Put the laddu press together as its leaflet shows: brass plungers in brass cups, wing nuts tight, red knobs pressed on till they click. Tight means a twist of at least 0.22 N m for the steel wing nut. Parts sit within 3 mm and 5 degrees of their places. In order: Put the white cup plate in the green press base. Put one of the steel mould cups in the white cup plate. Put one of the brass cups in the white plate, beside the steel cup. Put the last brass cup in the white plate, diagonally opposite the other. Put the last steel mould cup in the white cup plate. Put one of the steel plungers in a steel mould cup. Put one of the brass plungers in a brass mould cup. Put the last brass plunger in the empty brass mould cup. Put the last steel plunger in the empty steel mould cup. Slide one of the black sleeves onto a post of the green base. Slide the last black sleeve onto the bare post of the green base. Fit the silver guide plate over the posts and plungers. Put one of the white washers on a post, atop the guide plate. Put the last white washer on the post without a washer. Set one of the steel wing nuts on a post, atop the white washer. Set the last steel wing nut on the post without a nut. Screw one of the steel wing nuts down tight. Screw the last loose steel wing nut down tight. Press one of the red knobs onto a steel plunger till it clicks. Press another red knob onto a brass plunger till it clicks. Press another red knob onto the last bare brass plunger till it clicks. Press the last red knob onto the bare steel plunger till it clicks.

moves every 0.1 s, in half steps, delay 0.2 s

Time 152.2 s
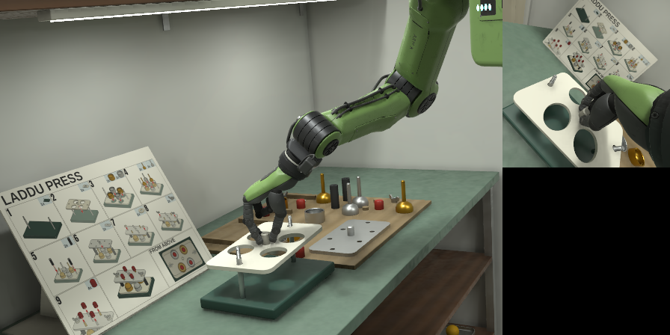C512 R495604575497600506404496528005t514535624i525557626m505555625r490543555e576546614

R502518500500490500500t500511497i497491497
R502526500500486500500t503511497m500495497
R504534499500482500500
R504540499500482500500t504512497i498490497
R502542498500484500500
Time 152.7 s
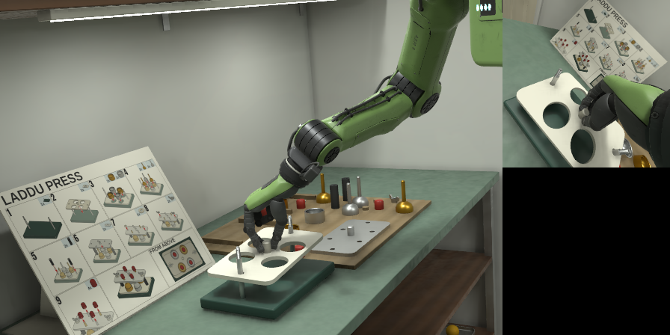C512 R495609575497600506402496520004t509536623i524557626m505553624r490543555e577547614

R500538498500488500500t504512497i497489496m500496498
R502530498500490500500
R502520500
R502512500500496500500
R502506498t504512496
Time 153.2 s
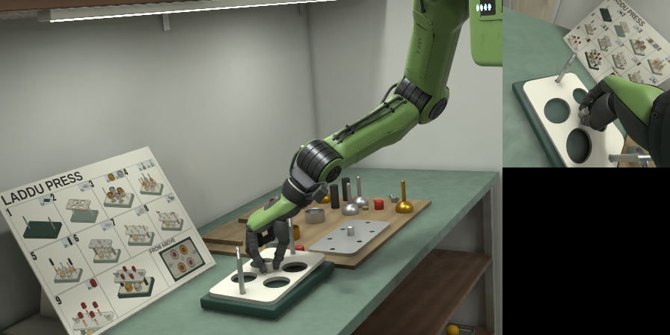C512 R495619575496600506400496507004t511536624i524558626m505553624r490543555e580550611

hold
hold
R502498500t504508497i499492497m500498499
R504496499t501503500i500498500m500499500
R503494497t500499500i500501500m500501500
R503490497t499498500i499502500m500502500
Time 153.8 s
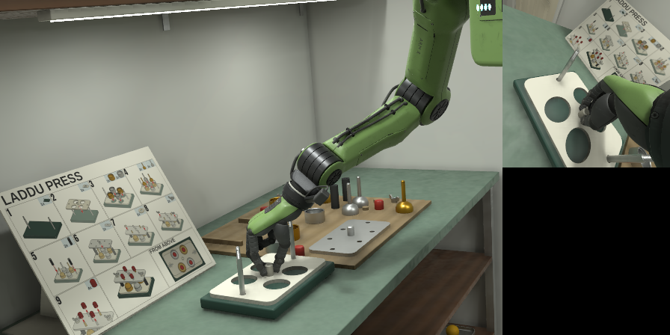C512 R495620575496600505400496506004t512536624i524558626m505553624r490543555e581550610

R502484498500502500500t500496500i499502499m500503499
R502478498500506500500t500495500i499504499m500505499r500500501
R502466498500512500500t502488500i500512499m500515500r500498505
R503454497500516500500t502481500i499519499m501525500r500497506
R509444494498522498500t502482500i500518499m501522501r500498506
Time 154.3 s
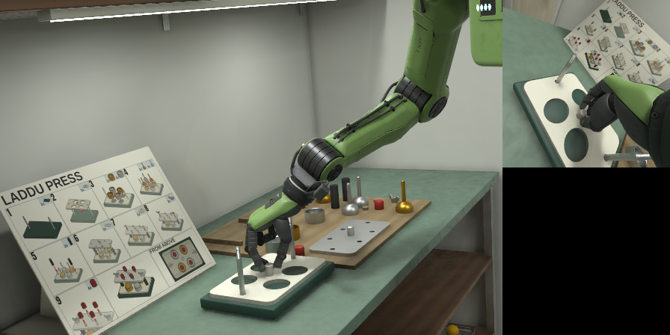C512 R495618575496600506400496507011t511533624i524562626m505557624r490543555e580549612

R518444490497526497500t502488500i500510500r500500505
R530460481495520497500m500504501r500500504
R538480477493510495500
R532492480
R520498487495500497500r500500501
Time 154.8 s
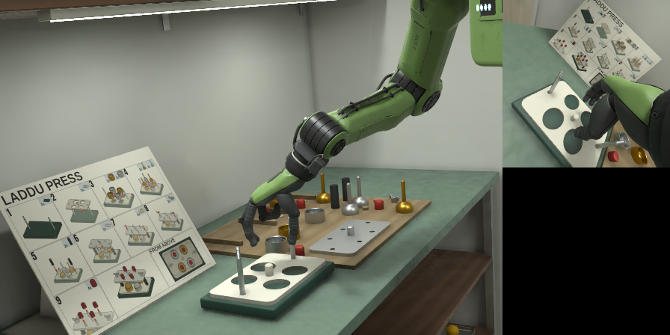C512 R499605572498600503403497525057t515511624i524584626m506584625r490540565e578546615

R510502491
hold
R500500498500500500500
hold
R500500500
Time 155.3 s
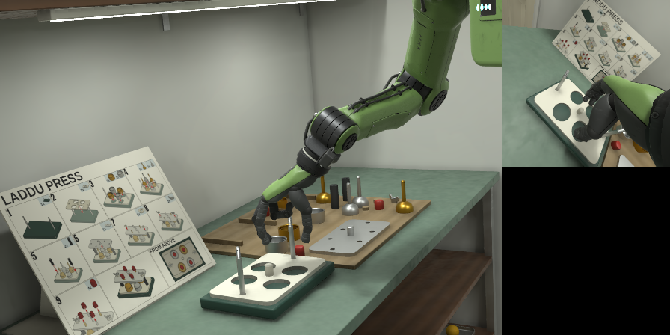C512 R504604569500600500404500527058t515510624i524584626m506584626r490540566e581546615

hold
B498500502
B492500508
B484500518
B475499529
B466499539
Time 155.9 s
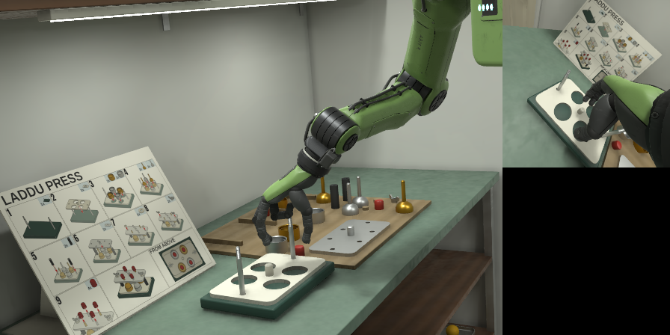C512 R504604568500600500403500526058t515510624i524584626m506584626r490540566e582546615

R504498499 B458498546
B451498553
B444497561
B439496567
R500498500 B434496573
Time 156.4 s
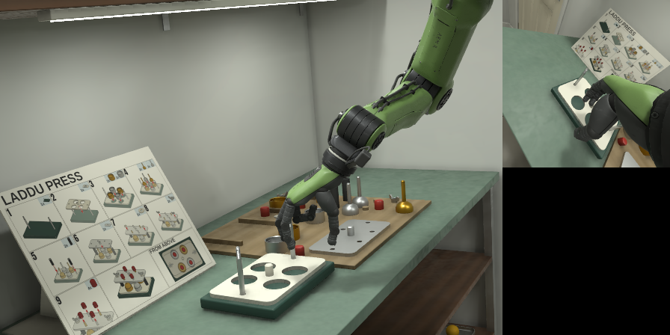C512 R517604560500600500400500510058t515510624i524584626m506584626r490540566e585546618

B431495575
B429495578
B428495579
B427495578
R500502500 B428495579
